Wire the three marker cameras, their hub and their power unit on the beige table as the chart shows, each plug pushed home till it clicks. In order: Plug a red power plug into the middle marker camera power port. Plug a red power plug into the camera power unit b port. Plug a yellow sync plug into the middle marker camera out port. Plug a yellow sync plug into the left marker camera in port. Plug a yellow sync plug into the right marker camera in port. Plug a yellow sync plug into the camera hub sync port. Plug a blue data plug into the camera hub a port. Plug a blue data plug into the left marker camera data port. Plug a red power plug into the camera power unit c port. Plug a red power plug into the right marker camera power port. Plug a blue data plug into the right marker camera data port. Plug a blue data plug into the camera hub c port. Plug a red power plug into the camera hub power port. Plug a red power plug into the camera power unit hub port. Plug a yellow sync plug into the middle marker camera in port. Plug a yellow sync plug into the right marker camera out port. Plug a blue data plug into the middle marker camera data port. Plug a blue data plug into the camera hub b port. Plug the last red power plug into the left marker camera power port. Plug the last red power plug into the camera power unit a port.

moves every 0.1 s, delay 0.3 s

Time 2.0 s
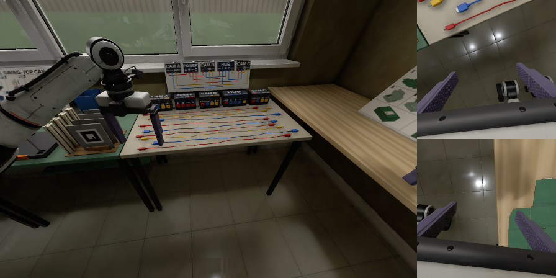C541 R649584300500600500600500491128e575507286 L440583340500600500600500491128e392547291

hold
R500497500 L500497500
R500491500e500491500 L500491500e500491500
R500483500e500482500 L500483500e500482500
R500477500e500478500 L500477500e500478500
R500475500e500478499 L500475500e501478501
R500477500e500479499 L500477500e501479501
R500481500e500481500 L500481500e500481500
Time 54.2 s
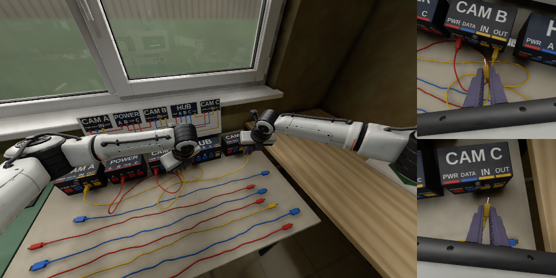C541 R545625368498592539600500506012e593544287 L468622341475592530577500564012e413558300

R499515509500494500500 L547500519501516500500e536494505
R498514507 L534499514501512499500
L515499506
hold
L499500500
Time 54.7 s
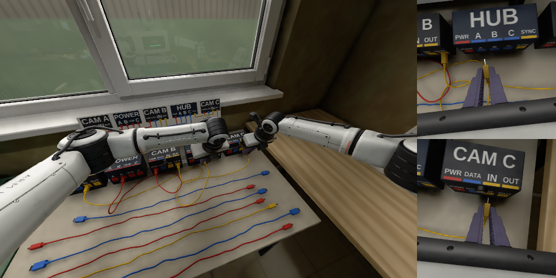C541 R546632374488592537595500531012e591550287 L497622353486592537594501534012e436556304

hold
hold
R500500501 L500500500
R499500502
R498500503
R498500504
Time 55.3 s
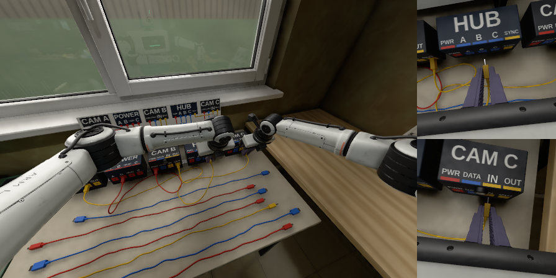C541 R545632374488592537595500530012e591550287 L499622354488592538595500531012e436556304

R499500505
R499500506
R498500506
R498500507
R498500507
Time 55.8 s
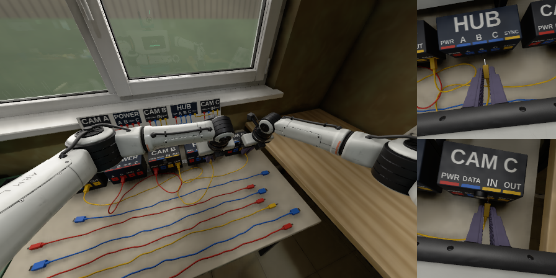C541 R545632376488592537595500531012e588551288 L499622354488592538595500531012e436556304

R498500507
R498500509
R497500511
R497500510
R498500507
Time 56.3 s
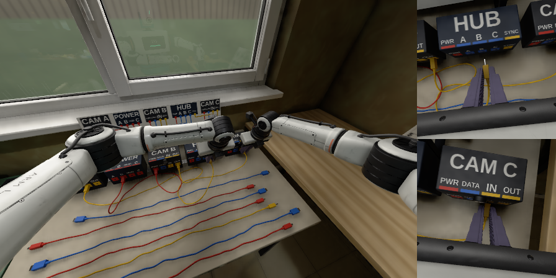C541 R544632378488593536595500530012e585552290 L499622354488592538595500531012e436556304

R499500505
R500500502
R500500500
R500500499
hold
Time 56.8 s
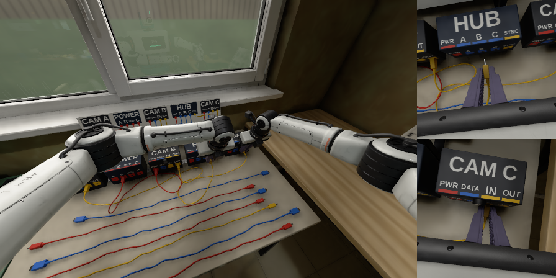C541 R544632379489593536595500531012e585552290 L499622354488592538595500531012e436556304

hold
hold
R500499499500500500514
R500499499500500500511
hold
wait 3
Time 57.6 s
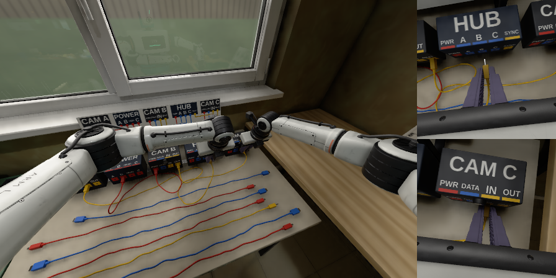C541 R544632379488592538595500530012e586552289 L499622354488592538595500531012e436556304

hold
R502494498e504493499
R503485494e509487499
R510476490
R522471487
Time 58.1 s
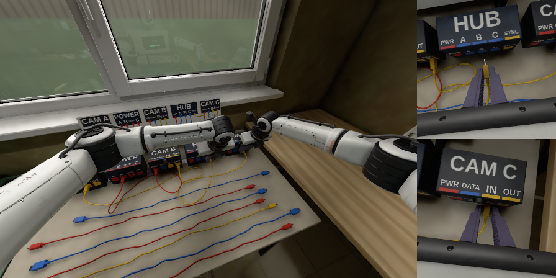C541 R544632378488592537595500530023e587551289 L499622354488592538595500531012e436556304

R535474490 L510501504
R544485494 L526503511
R536495497 L532509517
R516499498 L529517520500501500500
L518522518
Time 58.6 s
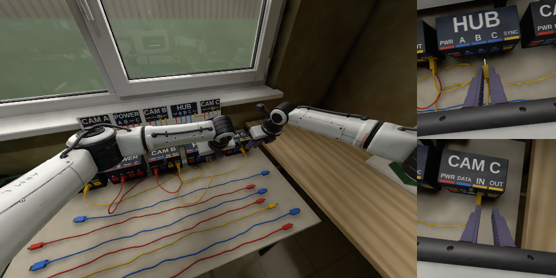C541 R553620374488592538595499530023e598544284 L501622355488592538595500531012e438556304

L506521513
R500500501 L500514508
hold
hold
L500500500
